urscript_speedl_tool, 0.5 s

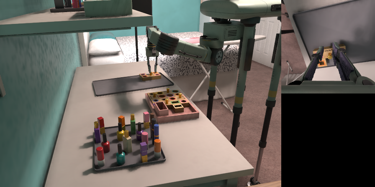R 61 458 1472, 0 100 0, -100 0 -9, 26. Base. Camera 1344, -2 39 92, 100 4 0

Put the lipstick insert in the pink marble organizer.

speedl(in_tool([-0.070, 0.011, 0.013, 0.00, 0.01, -0.02]), a=5)
rq_move(199)
set_base([0.000, 0.000, 0.000])
